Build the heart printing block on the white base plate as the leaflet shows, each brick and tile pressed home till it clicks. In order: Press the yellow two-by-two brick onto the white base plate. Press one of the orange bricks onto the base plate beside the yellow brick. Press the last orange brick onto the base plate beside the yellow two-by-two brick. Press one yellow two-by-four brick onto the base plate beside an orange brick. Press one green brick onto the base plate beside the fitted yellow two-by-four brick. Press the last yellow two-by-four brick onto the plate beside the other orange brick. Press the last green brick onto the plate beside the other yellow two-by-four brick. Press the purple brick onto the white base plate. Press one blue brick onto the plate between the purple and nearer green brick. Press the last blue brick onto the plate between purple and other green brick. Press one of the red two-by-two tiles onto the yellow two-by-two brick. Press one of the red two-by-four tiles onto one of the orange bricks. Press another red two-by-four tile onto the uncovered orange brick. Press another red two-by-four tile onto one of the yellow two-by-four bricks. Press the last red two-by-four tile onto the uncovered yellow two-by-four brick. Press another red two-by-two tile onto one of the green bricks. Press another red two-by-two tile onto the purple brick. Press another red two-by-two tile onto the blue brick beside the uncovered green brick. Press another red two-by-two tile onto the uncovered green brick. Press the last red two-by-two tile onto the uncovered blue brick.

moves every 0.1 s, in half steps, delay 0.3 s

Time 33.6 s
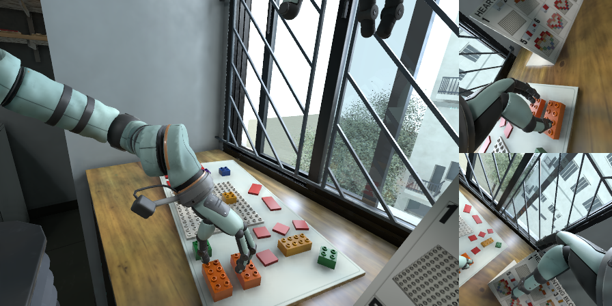C519 R524488303500600500588500547080t513490603i518589604m503590605e507457219 L505572326501600500401501512043t513489604i520433605m505433605e440539391

L493502502502466501500
L493502502500466500500
L494502500500466500500e508512473
L496506499502470501500
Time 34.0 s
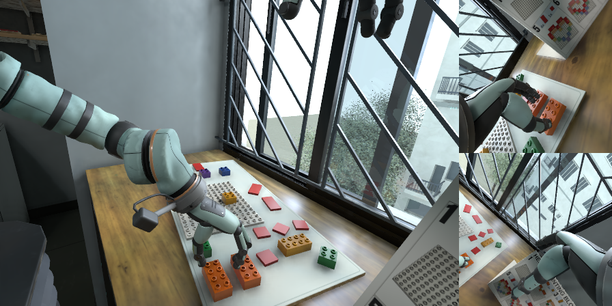C519 R524488303500600500588500547080t513490603i518589604m503590605e507457219 L503573327500600500401500489043t513489604i520433605m505433605e441542388

L498506501502478499500
L496504501500488500500
L496500499
hold
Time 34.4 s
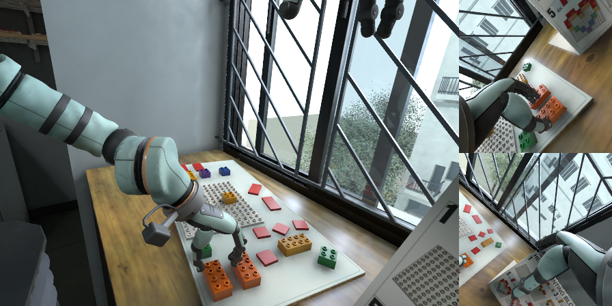C519 R524488303500600500588500547080t513490603i518589604m503590605e507457219 L503574327500600500407500462043t513489604i520433605m505433605e442546381

L498498501
hold
hold
L498510499
L498522499t500497500i500503500m500503500
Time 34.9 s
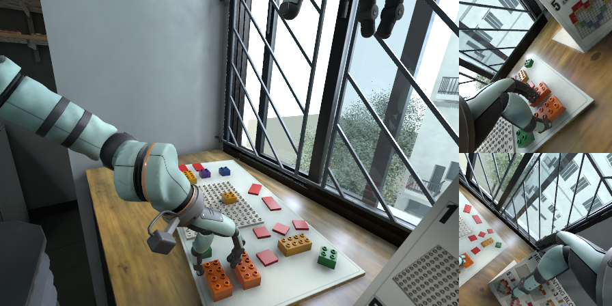C519 R524488303500600500588500547080t513490603i518589604m503590605e507457219 L503575327500600500409500459043t513489604i520433605m505433605e442547380

L498524499t500495500i500505500m500505500
L498518501t500495500m500505500
L496508501t500495500i500505500m500505500
Lt500496500
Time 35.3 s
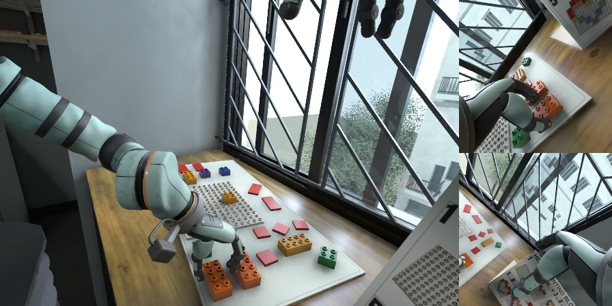C519 R524488303500600500588500547080t513490603i518589604m503590605e507457219 L503579327500600500409500459040t513487604i520434605m505434605e442547380

Lt500493499i500504499m500504499
Lt501482495i499509498m500509497
Lt502475492i499513497m500512496
Lt502478493i499511497m500510496
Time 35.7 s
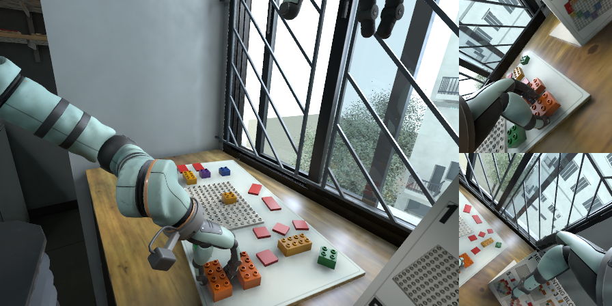C519 R524488303500600500588500547080t513490603i518589604m503590605e507457219 L503581327500600500409500459029t513482604i520440605m505440605e441548380

Lt502481495m500510497
Lt501485496i499508498m500508498
Lt501488498i500506499m499506499
Lt501492498i500504499m499504499
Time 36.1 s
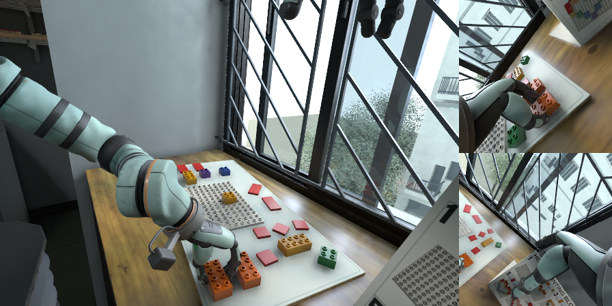C519 R524488303500600500588500547080t513490603i518589604m503590605e507457219 L503581327500600500409500459026t513480604i520441605m506441605e441548380

Lt500494499i500503500m500503499
Lt500496499
L498494499t500497500i500502500m500502500
L498474499t500498500
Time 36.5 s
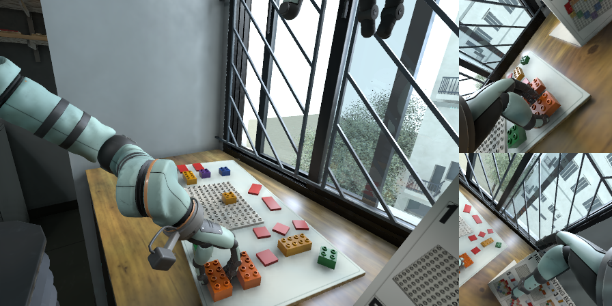C519 R524488303500600500588500547080t513490603i518589604m503590605e507457219 L503581327500600500409500459028t513481604i520441605m505441605e441548380

L498452506t501494499m500503499
L502450536t502483496i499508498m500508497
L506460571t503472490i498514496m499513495e488470555
L508478592500502500500t504466486i498517494m499516493
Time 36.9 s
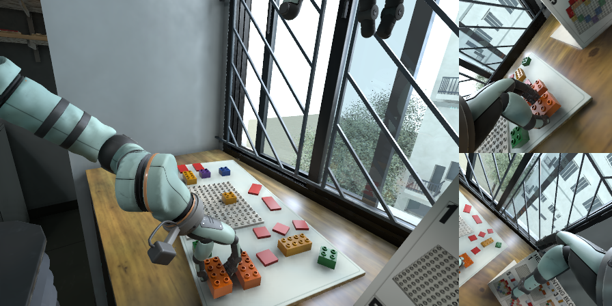C519 R524488303500600500588500547080t513490603i518589604m503590605e507457219 L503576327500600500409500459029t513482605i520441605m505441605e442547380

L508490600500504500500
L509496605t503467486i498518494m499517493
L511496605501502498500
L509496603
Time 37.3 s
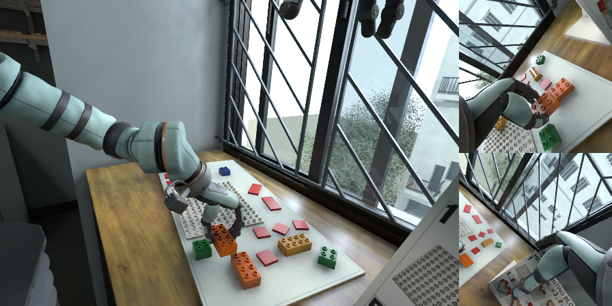C519 R524488303500600500588500547080t513490603i518589604m503590605e507457219 L505571343500600500408500460025t513480604i520442605m505442605e438543390

L509498603502502501500
L509498605502504501500
L509496603
L509496603
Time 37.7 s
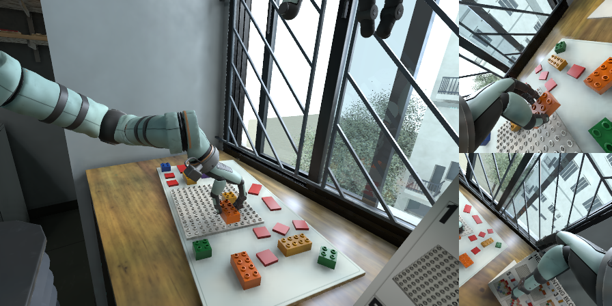C519 R524488303500600500588500547080t513490603i518589604m503590605e507457218 L508571369500600500407500462025t513480604i520442605m504442605e426536405

L509496603501502498500
L509498597
L508504586500502500500
L505516562500502500500
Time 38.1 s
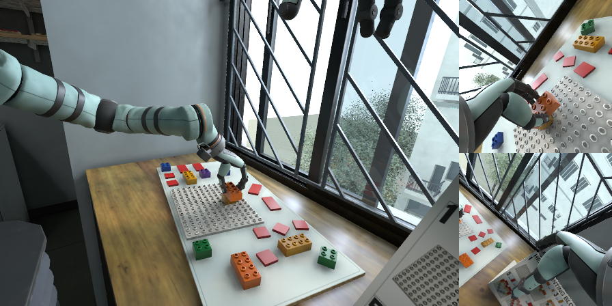C519 R524488304500600500588500547080t513490603i518589604m503590605e507457218 L510571389500600500407500464025t513480604i520442605m504442605e420532410

L503528538
L501530519
L497524503
L497512497
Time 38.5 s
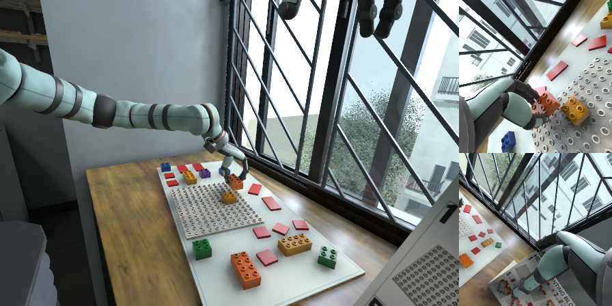C519 R524488304500600500588500547080t513490603i518589604m503590605e507457218 L512575407500600500406500465025t513480604i520442605m504442605e416530413

hold
hold
hold
hold
